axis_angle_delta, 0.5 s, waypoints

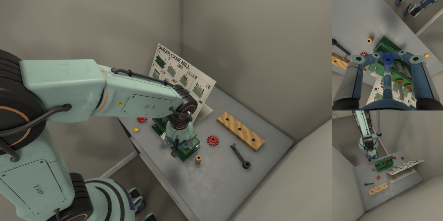R 374 -35 1053, 0 1 -100, -16 99 1, 23, tips 0 -19 146, 18 10 146, -17 10 146. Base. Camera 193 -245 1659, 32 48 -82, 77 -63 -7

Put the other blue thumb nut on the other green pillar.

position: 6.3 0.2 2.6; rotation: 0.01 -0.01 1.00 25.0; gripper: 0.8; thumb: 0.0 1.7 -0.8; index: -2.1 -1.2 -1.3; middle: 2.1 -1.2 -1.3
base: 0.0 0.0 0.0
